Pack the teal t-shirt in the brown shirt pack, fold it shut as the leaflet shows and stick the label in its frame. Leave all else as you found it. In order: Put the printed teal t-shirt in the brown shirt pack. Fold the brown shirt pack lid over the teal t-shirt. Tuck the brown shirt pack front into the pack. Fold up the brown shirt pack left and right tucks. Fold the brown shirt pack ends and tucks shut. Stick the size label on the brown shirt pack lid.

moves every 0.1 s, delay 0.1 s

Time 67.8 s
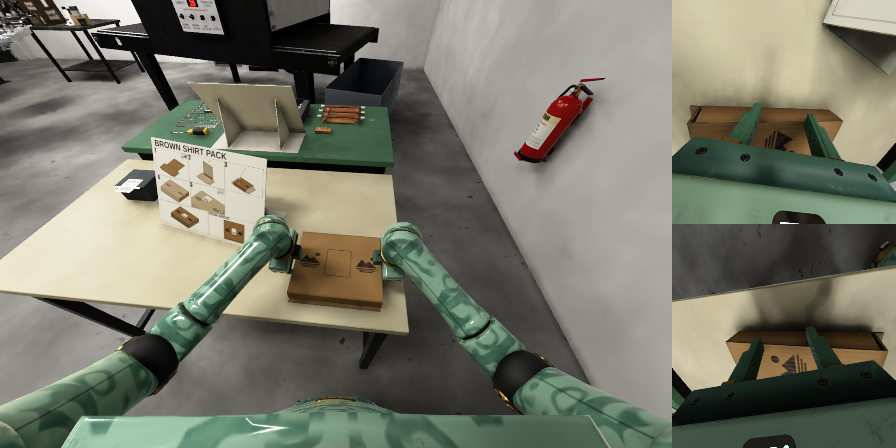C548 R534647336503595532497532405060e573609260 L466647343503595532515468593060e420606268 E500549

R524478489492501501500 L473478493492500500500
R521474486490500501500 L476473489490500501500
R512481491493500500500 L486482493493500501500e499497505
L495494498
R501499500
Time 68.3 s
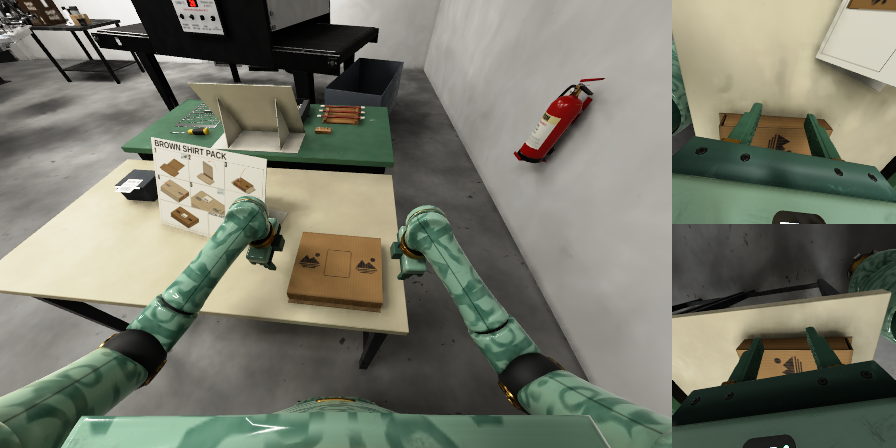C548 R543637331500598520496520402060e575609261 L455637340503598520515479597060e416604270 E500549

hold
L500499499
hold
B500501500
B500505498
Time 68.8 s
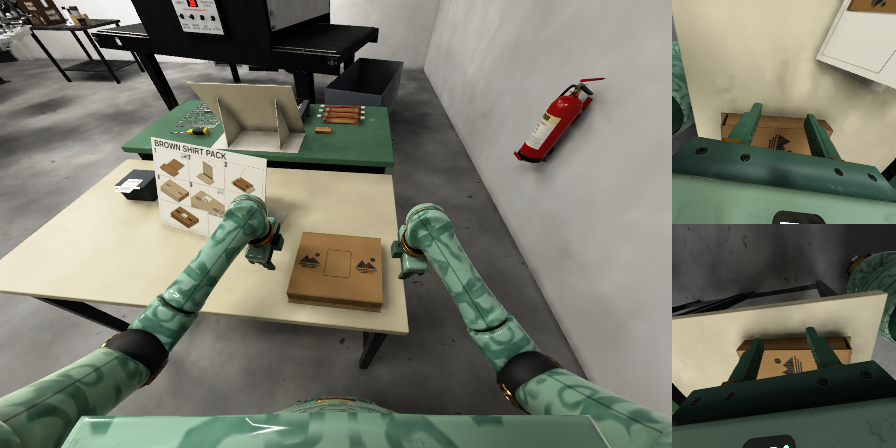C548 R543637331501598520496520402060e575608261 L455637340503598520515480597060e415604270 E500549

B499512496
B499518494
B499524492
B499530490
B499535488
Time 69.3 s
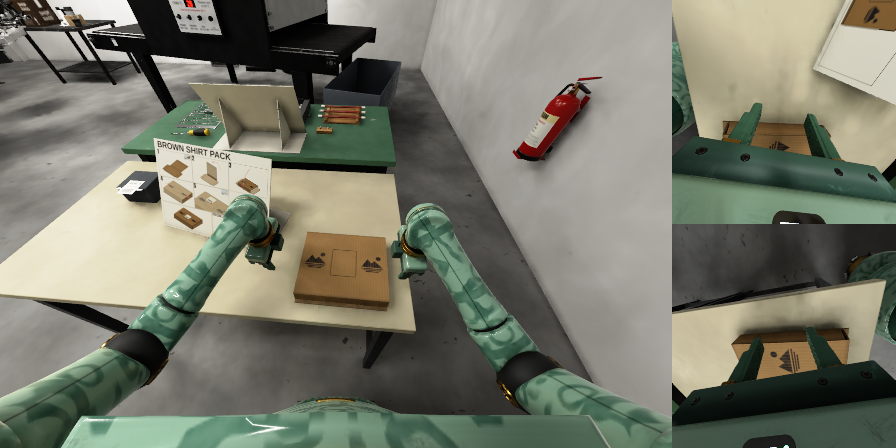C548 R543637331501598520496520402060e573608260 L455637340503598520515480597060e414604271 E500549

B498540487
B498544485
B498548484
B498552483
B498555482
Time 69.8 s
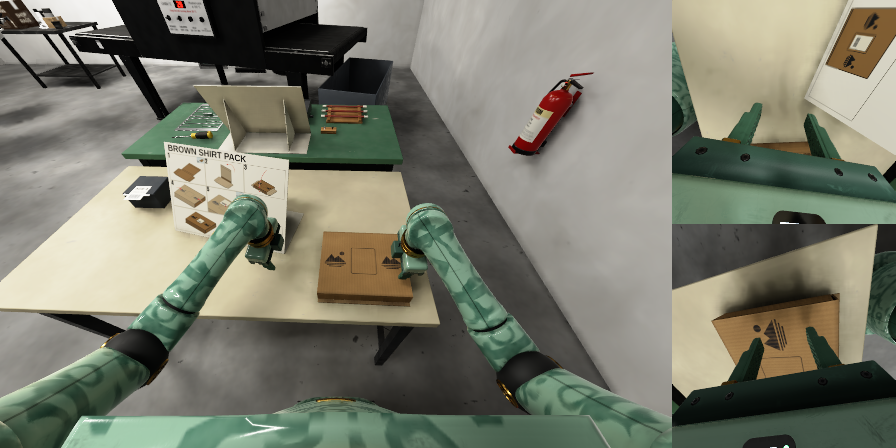C548 R543637331501598520496520402060e572608260 L455637340503598520515480597060e413604271 E500549

B499557481
B499558480
B498559480
B498559481
B498558481
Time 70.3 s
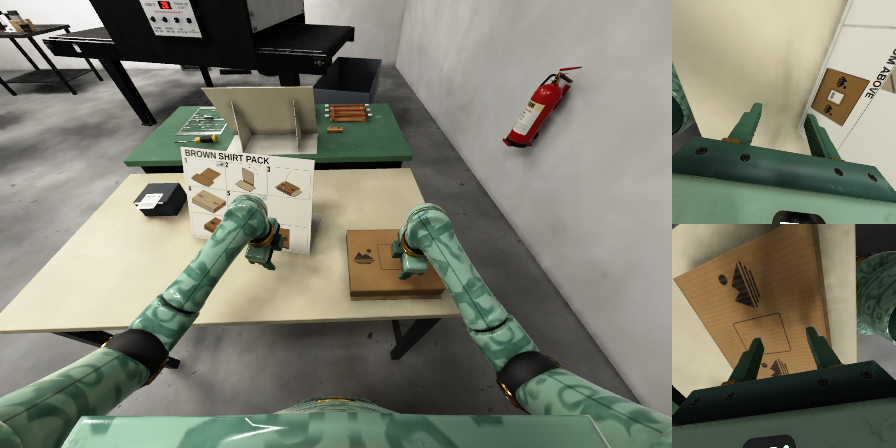C548 R543637331501598520496520402060e575608261 L455637340503598520515480597060e415604270 E500549

L500500500 B498557481
B498555481
B498552482
B498549484
B498545485
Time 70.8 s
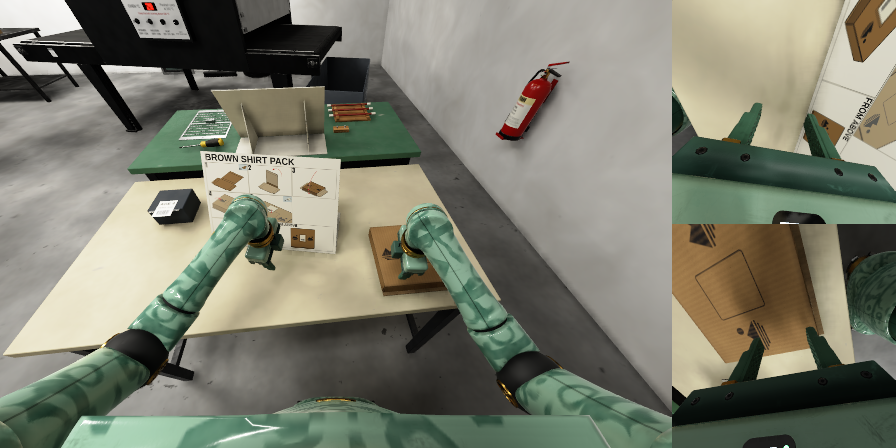C548 R543637331501598520496520402060e573608260 L455637340503598520515480597060e413604271 E500549

B498541486
B499536488
B499531490
B499525492
B499519494
